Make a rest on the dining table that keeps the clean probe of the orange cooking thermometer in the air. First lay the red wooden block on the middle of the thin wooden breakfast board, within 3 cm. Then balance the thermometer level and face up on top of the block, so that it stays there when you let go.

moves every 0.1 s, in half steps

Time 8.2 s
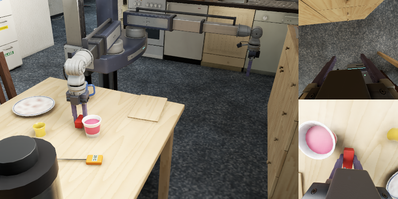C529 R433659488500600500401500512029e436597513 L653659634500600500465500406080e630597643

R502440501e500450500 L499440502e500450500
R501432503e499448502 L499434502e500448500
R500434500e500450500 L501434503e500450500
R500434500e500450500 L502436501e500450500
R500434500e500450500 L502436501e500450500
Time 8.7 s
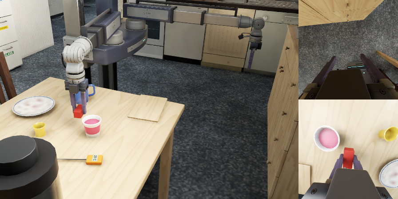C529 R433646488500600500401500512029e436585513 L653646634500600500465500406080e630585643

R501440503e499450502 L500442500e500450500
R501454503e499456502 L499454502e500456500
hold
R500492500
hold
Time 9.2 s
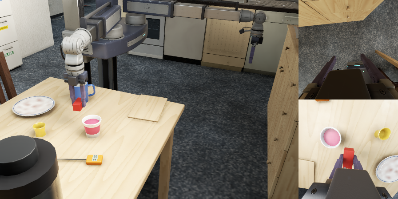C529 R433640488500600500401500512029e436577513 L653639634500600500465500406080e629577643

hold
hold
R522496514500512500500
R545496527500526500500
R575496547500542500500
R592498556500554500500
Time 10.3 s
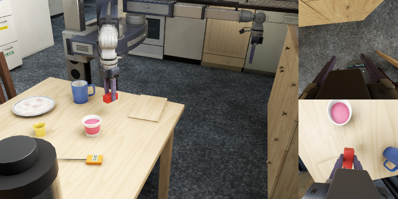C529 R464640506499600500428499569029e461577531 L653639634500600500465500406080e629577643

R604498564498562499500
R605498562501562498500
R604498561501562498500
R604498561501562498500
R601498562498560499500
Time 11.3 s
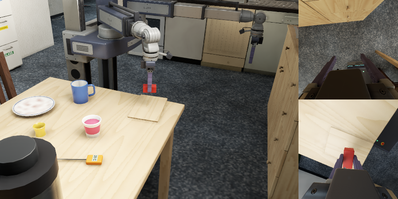C529 R503640529500600500498500600029e490577550 L653640634500600500465500406080e629577643

hold
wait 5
R498502499 L500502500
R498514499e498516499 L500514500e500516500
R500532500e498534499 L499532502e500534500
R499550502e500546500 L499550502e499546502
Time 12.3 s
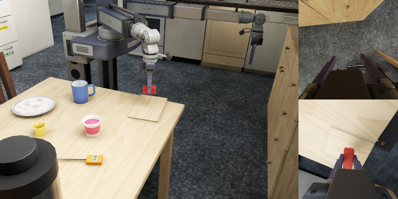C529 R503642528500600500498500600029e490579550 L653642634500600500465500406080e630579643

R499562502e500552500 L499562502e499552502
R499562502e500552500 L500562500e500552500
R500562500e501550498 L500562500e500550500
R500560500e501550498 L500560500e500550500
R500552500e501550498 L500552500e500550500
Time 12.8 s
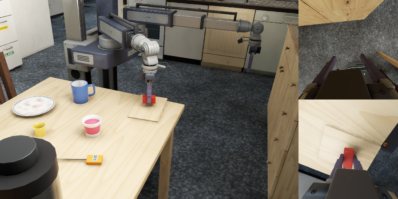C529 R503655528500600500498500600029e490592550 L653655634500600500465500406080e630592643

R499536502e500538500 L499536502e500538500
hold
L499500502
R500498500
hold
hold
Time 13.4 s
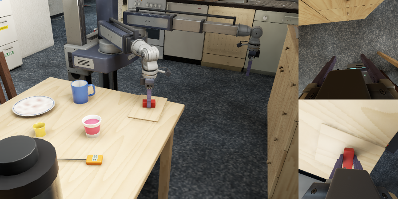C529 R503660528500600500498500600029e490597550 L653660634500600500465500406080e629597643

hold
L500500500
R499500502
hold
hold
R500498500
hold
hold
hold
R500498500500500500531
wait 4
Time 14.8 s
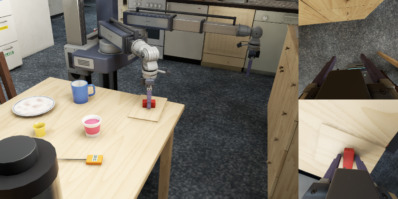C529 R503660528500600500498500600051e490597550 L653660634500600500465500406080e629597643

hold
hold
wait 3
R499496502 L500496500
R499484502e500486500 L500484500e500486500
R500468500e500470500 L499468502e500470500
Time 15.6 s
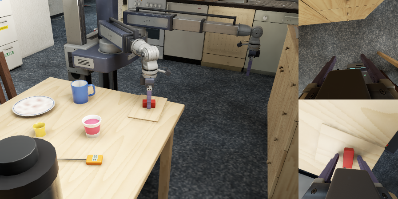C529 R503658529500600500498500600060e490596550 L653658634500600500465500406080e630596642

R500450500e500456500 L499450502e499456502
R500446500e500450500 L499446502e500450500
R499450502e499452502 L500450500e500452500
R499466502e500468500 L500466500e500468500
hold
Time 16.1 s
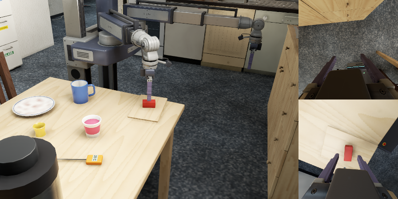C529 R503649529500600500498500600060e490586550 L653649634500600500465500406080e630586643

R500498500
hold
hold
hold
R488498478500500500508
R476498453
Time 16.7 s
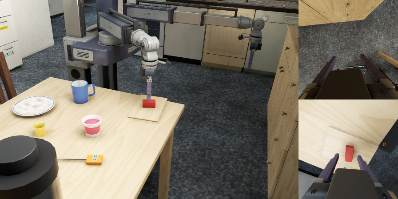C529 R502648526500600500497500600060e490586549 L653649634500600500465500406080e629586642

R461498421
R453498404
R446498393
R446498390
R444498389
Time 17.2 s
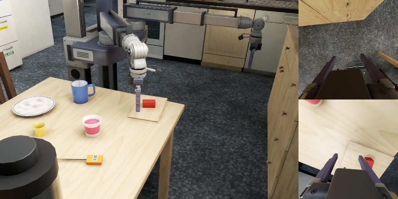C529 R490649503500600500498500600068e483586529 L653648634500600500465500406080e630586643

R446498390
R444498392
R446498390
R446498390
R447498391
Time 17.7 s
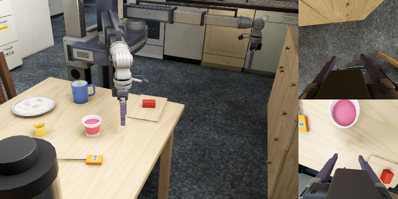C529 R477649477500600500498500600068e473586504 L653648634500600500465500406080e629586643

R444498392
R446498393
R444498392
R446498390
R446498393
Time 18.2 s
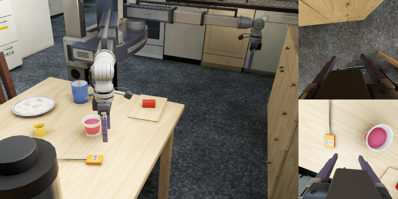C529 R464649451500600500497500600068e462586478 L653648634500600500465500406080e629586643

R448498394
R456498411
R464498431
R480498461
hold
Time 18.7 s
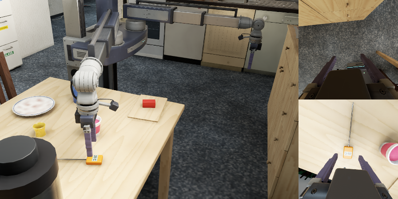C529 R455649434500600500498500600068e454586459 L653648634500600500465500406080e629586643

hold
hold
hold
R499502502 L501504503
R499516502500502500500e499518502 L501518503e500518500
R499534502e499536502 L501536503e500536500
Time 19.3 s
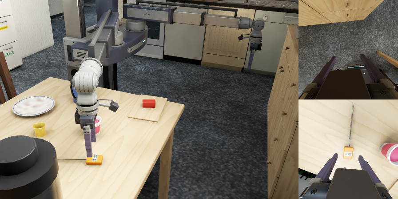C529 R455650434500600500498500600068e454587459 L653650634500600500465500406080e630587643

R501548503e499548502 L500550500e500548500
R502554501e499552502 L500556500e500552500
R502552501e499552502 L499554502e500552500
R500542500e499546502 L501544503e500546500
R499524502 L501524503
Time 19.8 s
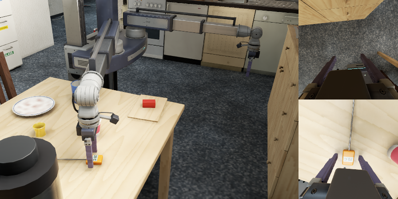C529 R455662434500600500498500600068e454599459 L653662634500600500465500406080e629599643

hold
hold
hold
hold
R502498501498500499494
hold
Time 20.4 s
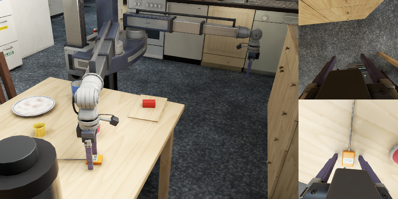C529 R455663434500600500498500600068e454600459 L653662634500600500465500406080e630600643

hold
hold
R499498502500500500494
hold
R499498502500500500494
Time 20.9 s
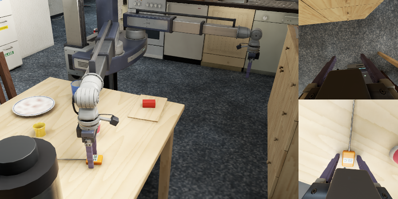C529 R455663434500600500498500600056e454600459 L653662634500600500465500406080e630600643

hold
R501498503500500500494
hold
R501498503500500500494
hold
